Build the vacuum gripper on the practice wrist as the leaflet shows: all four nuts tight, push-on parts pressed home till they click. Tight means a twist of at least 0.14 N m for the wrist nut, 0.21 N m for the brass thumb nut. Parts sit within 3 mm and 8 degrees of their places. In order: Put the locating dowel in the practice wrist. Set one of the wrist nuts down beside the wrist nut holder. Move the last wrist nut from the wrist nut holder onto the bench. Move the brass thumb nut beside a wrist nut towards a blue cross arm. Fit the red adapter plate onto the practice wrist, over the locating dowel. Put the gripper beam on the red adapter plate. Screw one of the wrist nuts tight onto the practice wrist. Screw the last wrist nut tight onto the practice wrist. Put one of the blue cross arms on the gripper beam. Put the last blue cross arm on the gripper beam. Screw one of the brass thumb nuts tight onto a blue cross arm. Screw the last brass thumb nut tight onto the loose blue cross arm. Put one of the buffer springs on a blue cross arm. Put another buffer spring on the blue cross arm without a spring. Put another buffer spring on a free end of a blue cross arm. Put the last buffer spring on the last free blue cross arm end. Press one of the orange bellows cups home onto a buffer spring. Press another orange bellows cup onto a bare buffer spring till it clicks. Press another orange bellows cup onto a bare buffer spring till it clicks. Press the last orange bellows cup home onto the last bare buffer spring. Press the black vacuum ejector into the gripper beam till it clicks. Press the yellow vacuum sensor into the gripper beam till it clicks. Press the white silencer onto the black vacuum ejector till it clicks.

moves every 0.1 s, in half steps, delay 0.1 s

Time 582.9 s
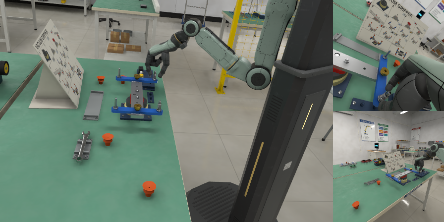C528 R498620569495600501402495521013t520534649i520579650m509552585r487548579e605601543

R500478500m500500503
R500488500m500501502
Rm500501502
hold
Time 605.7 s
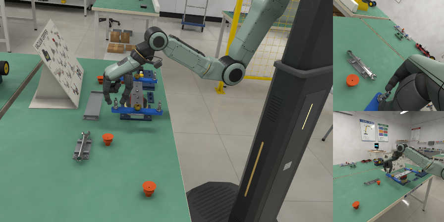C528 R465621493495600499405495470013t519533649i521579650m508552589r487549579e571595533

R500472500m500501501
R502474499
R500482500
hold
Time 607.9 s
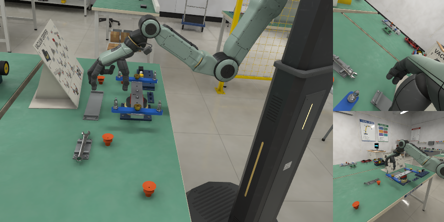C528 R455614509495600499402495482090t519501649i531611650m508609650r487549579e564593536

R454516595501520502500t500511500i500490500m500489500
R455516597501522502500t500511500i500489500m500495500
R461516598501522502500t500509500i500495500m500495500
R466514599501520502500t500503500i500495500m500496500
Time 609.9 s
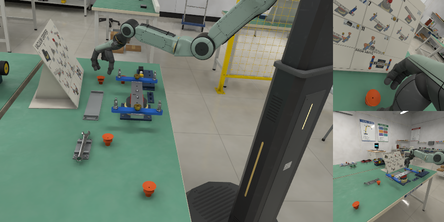C528 R433635598496600502411495546054t519520649i531593650m508593650r487549580e546582562

hold
R493510485
R489524474
R492530479
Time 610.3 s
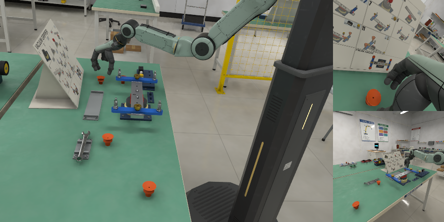C528 R433636597495600502411495546054t519520649i531593650m508593650r487549580e546582561

R497530490
R500530496
R500528500
R500516500
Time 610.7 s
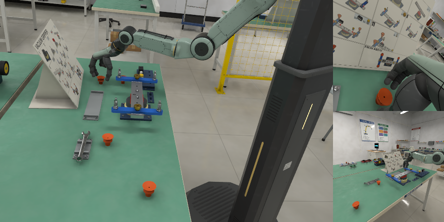C528 R431643594496600502411495546054t519520649i531593650m508593650r487549580e545582560

hold
hold
hold
hold
hold
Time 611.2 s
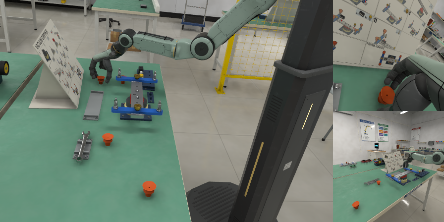C528 R431645594496600502411495546054t519520649i531593650m508593650r487549580e545581560

Rt500504500i500497500m500496500
Rt500505500i500495500m500495500
Rt500505500i500495500m500495500
Rt500504500i500495500m500495500
Rt500504500i500495500m500495500
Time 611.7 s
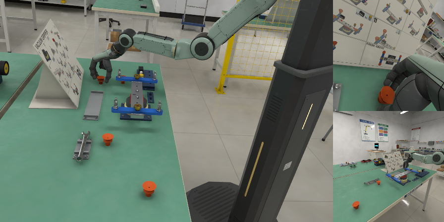C528 R431645594496600502411495546045t519524649i531588650m508588650r487549580e545581560

Rt500504500i500495500m500495500
Rt500504500i500495500m500495500
Rt500504500i500495500m500495500
Rt500505500i500495500m500495500
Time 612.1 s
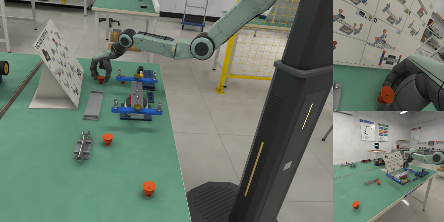C528 R431645594496600502411495546034t520529649i531582650m508581650r487549580e545581560

Rt500505500i500495500m500495500
Rt500505500i500495500m500495500
Rt500500499i500499500m500495500
Rt500504499i500499499m500499499
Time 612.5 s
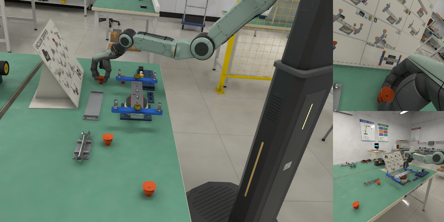C528 R431645594496600502411495546026t519532649i531577650m508576650r487549580e545581560

Rt501509498i500497499m500498498r500500497
Rt501512498i499496499m500497498r500500496
Ri499495499
R500496500i499494499m500495499r500500497
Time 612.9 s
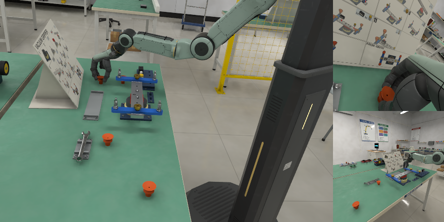C528 R431645594496600502411495546023t520534649i531577650m508576650r487549577e545581560

R500488500m500494498r500500497
R500488500t500509498r500500497
R500494500r500500497
Rr500501497
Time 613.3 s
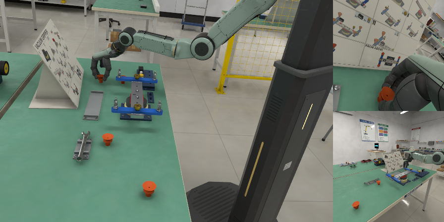C528 R431643594496600502411495546022t520535649i531575650m509575650r487549573e545582560

hold
Rm499496499r500501497
R506486494
R513466487500496500500
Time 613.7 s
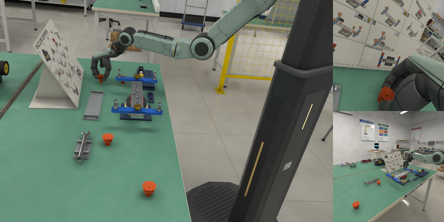C528 R432642594495600502411495546021t519535648i530575650m508575650r487550569e546582560

R522446475500490500500t501510498i500495499m500495499r500502498
R533434462502488499500
R543428451502488499500
R547426446502486499500
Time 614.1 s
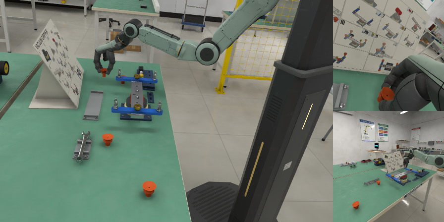C528 R437630587495600503408494540020t519536649i531575650m508574650r487552567e551586557

R550426444502484499500
R549426442499486498500
R548430443499486498500
R549438445501486497500
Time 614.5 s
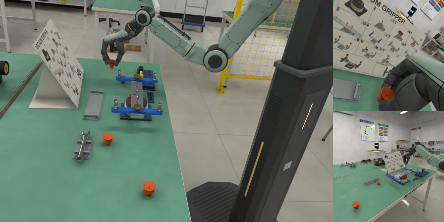C528 R448613575493600504405493530019t519536649i531575650m508574650r487552567e560591553

R543460451501488497500
R531490465499492498500
R516510481499494498500
R505508492
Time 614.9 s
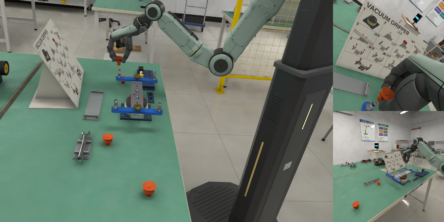C528 R457607566493600504403493522019t519536649i531574650m508574650r487552567e565593550

hold
R500500500499500498500
hold
hold
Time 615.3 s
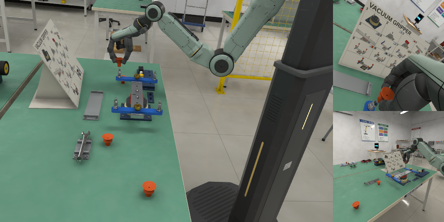C528 R457608565494600504403493521019t519536649i531574650m508574650r487552567e565594550

R503508501503500501500
R504516500
R503520498503500501500
R502516499
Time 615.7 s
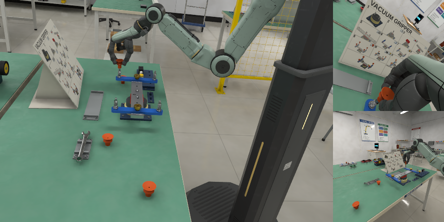C528 R458611565494600505403493521019t519536649i531574650m508574650r487552567e567594549

hold
R500510500
hold
hold
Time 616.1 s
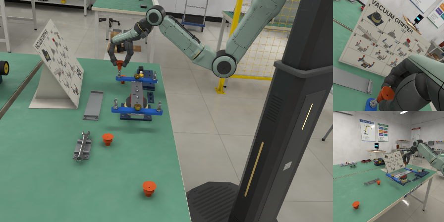C528 R458612565494600506403493521020t519536649i531575650m508575650r487552567e568594549

Rt502513496i498492497m500493496r500500501
Rt504526491i497486495m499487494r500499502
R500504500t505539484i496480492m499481490
R500512500i496479492r499500500
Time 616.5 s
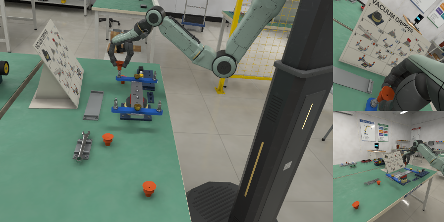C528 R458612565494600506403492521021t520535648i531575650m508574650r487551568e568595549

R500516500
R500516500
R500522500r500500499
R500528500
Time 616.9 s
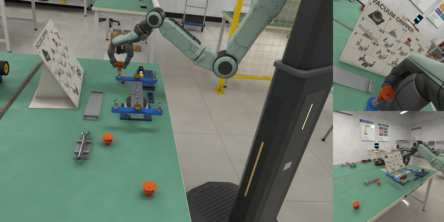C528 R458613565493600506403492521020t520536648i531575650m508574649r486552568e569595549

hold
hold
R498518501
R498508501
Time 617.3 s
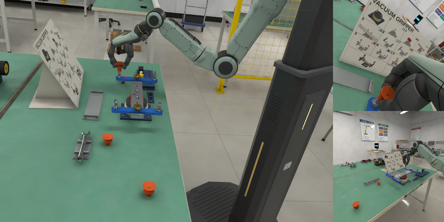C528 R458614565493600506403492521020t520536648i531575650m508574649r486551567e569595549

R498500501t504539484i497480493m499482492
R500492500
hold
R498492501
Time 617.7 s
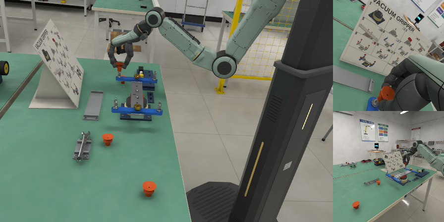C528 R458613565494600506403493521020t520536648i531576650m507574650r486551567e569595549

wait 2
Rt502521494i498489497m500491496
Rt500501500i500500501m500499500
Rt500499500i500501500m500501500
hold
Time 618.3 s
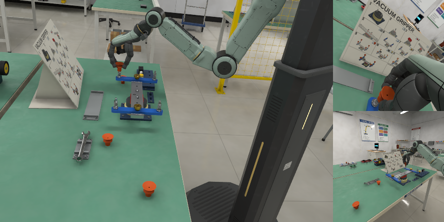C528 R458613565494600506403493521022t520534649i531576651m506574650r486551567e569595549

Rt500501499i500501499m500501499
Rt500501499
Rt500498499i500505499m500505499r500500501
Rt500494500i499508500m501510500r500498506
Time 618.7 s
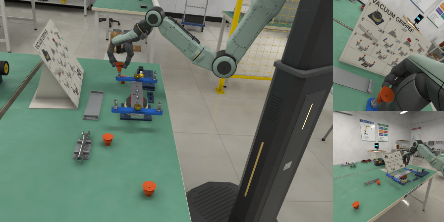C528 R457613565494600506403493521027t520531649i532578650m506577650r486551567e568595549

Rt500491500i499511500m501514500r500499506
Rt500489500i499510500m501513500r500499506
Rt500492500i500507500r501499506
Rt500496500m501503500r501499505
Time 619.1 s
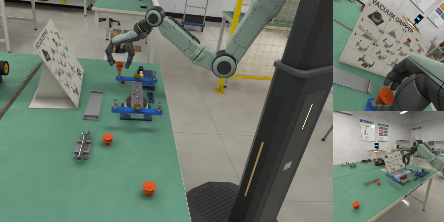C528 R457612565493600506403492521051t519521649i530591650m507592649r486550574e568595549

Rr500499504
Rt500501500
R503492501t500501500m500499500
R503476501r500500501
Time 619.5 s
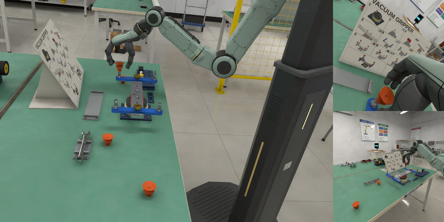C528 R458612565494600506403493521055t519519649i531593650m508593649r486549579e568595549

R500468500
R498470501
R500478500
hold
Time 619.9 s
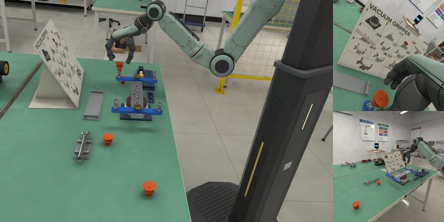C528 R458606565493600506403492521054t519520649i531593650m508593649r486549580e566594549

hold
hold
R499488479500494500500
R499476456500486500500
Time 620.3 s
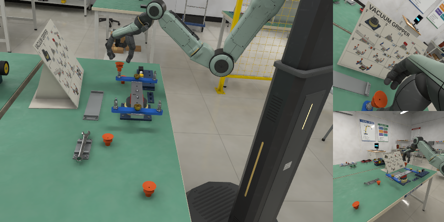C528 R458605565494600506402493521054t519520649i531593650m508593649r486549580e565593549

R500480430499482498500
R502488410497478499500
R501494401498476501500
R502498398499474498500
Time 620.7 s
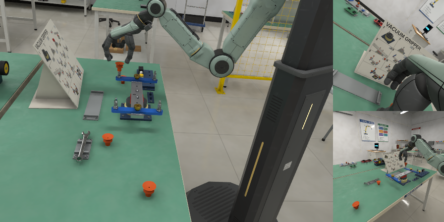C528 R458601548493600504400493506054t519520649i531593650m508593649r486549580e564593546

R501498397499474498500
R499498398497474499500
R499500398497474499500
R501502397497474499500
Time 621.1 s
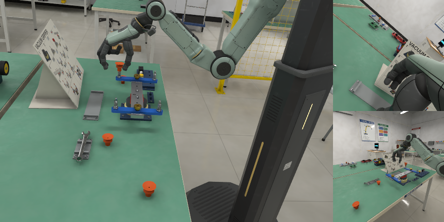C528 R458601525493600502401494486054t519520649i531593650m508593649r486549580e563593540

R501504397497474499500
R502508398497476499500
R500516400497476499500
R500526402497474499500
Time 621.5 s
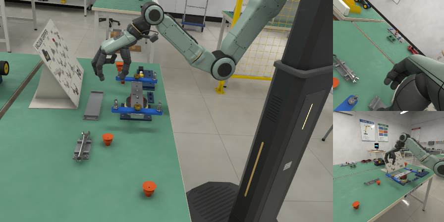C528 R459603499494600500407494465054t519520649i531593650m508593649r486549580e561591533

R501540408497474499500
R501552416497474499500
R499568428497476499500
R500580442497476499500
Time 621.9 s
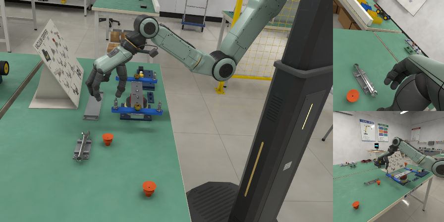C528 R459612481495600499414495449054t519520649i531593650m508593649r486549580e560590529

R501586462497476499500
R500582477497478499500
R498566489497484499500
R498546497497490502500
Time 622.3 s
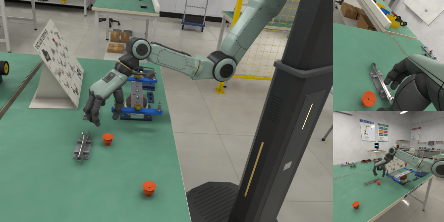C528 R460631473497600498424496435054t519520649i531593650m508593649r486549580e560590528

R501524502
R502508503
R501500502500500500500
hold
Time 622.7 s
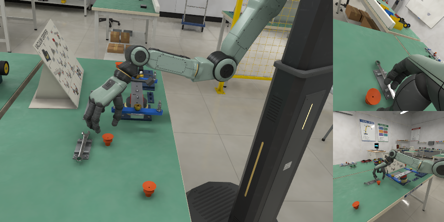C528 R460635473496600497426495433054t519520649i531593650m508593649r486549580e560590528

R501502497
R509512488
R516522481
R516528484
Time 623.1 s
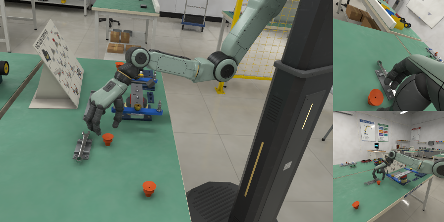C528 R461638470497600497426495432054t519520649i531593650m508593649r486549580e562591528

R509532492
R503532498
R500528500
R500516500
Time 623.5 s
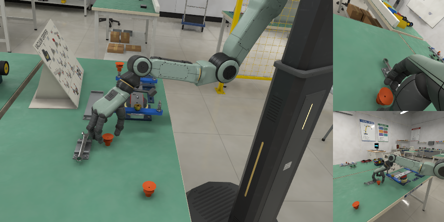C528 R463644469497600497426495432054t519520649i531593650m508593649r486549580e563591527

hold
hold
Rt500502500i500498500m500499500
Rt500505500i500495500m500496500
Ri500495500m500496500
